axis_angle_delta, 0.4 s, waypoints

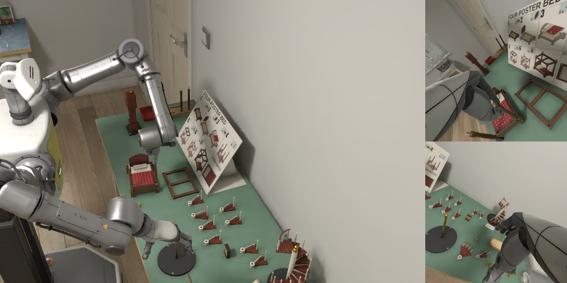R 439 -476 310, 0 0 -100, 100 0 0, 104, tips 9 -10 133, 25 112 135, 7 113 135, -11 113 131. L 481 66 188, 0 0 -100, -9 -100 0, 1, tips 17 -39 134, 17 -64 135, 7 -47 77, -11 -44 69. Base. Camera 346 -1270 1376, 21 75 -63, 97 -25 3

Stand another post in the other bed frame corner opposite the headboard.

right position: 0.0 0.0 0.0
left position: 0.0 0.0 -0.4; rotation: 0.19 -0.98 0.00 0.5; gripper: 0.0; thumb: -0.1 -0.2 -0.1; index: 0.0 0.1 0.0; middle: 0.0 0.0 0.1; ring: 0.0 0.0 0.0
base: 0.0 0.0 0.0
